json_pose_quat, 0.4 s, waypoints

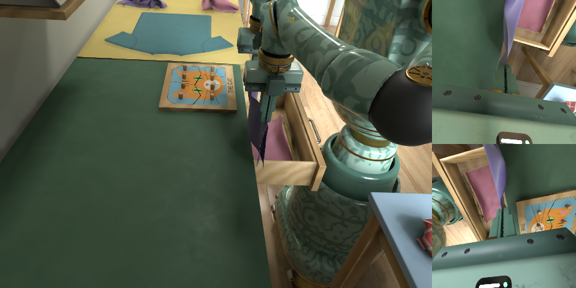R 399 18 900, 1 1 -100, 100 -5 1, 2. L 405 185 896, 0 1 -100, -100 3 0, 2. Base. Camera 577 760 1307, -9 -76 -65, -100 7 5
{"right": {"position": [0.399, 0.018, 0.900], "rotation": [0.001, -0.723, -0.691, -0.007], "gripper": 0.002}, "left": {"position": [0.405, 0.185, 0.896], "rotation": [0.003, -0.695, 0.719, 0.003], "gripper": 0.002}, "base": [0.000, 0.000, 0.000]}

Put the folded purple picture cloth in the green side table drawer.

{"right": {"position": [0.367, -0.092, 0.865], "rotation": [-0.002, -0.725, -0.689, -0.006], "gripper": 0.004}, "left": {"position": [0.378, 0.082, 0.862], "rotation": [0.002, -0.695, 0.719, 0.003], "gripper": 0.004}}
